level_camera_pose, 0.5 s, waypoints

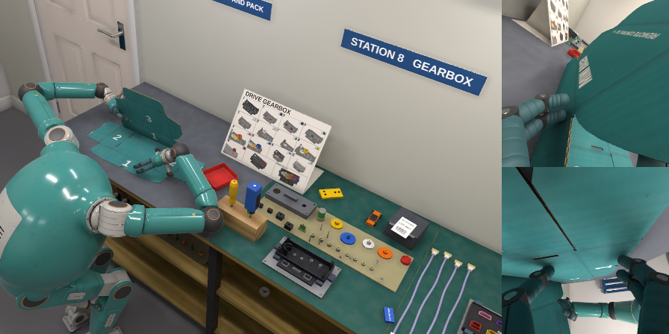R -326 1251 1462, -64 65 42, -60 -7 -80, 92, tips 0 -55 146, 12 55 147, -12 54 147. L -420 1188 1666, 72 21 -66, -47 -55 -69, 45, tips 0 32 129, 12 -28 130, -12 -33 131. Base. Camera 1273, 6 64 76, 100 -9 0
R419813616436565542440493420092t500500500i500500500m500500500 L395797666572521434453445431045t500500500i500500500m500500500 B500500500

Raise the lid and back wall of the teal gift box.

R419817616437566541440492420095t500495499i500496501 L389805657565538434441471425032i500498500m500508498
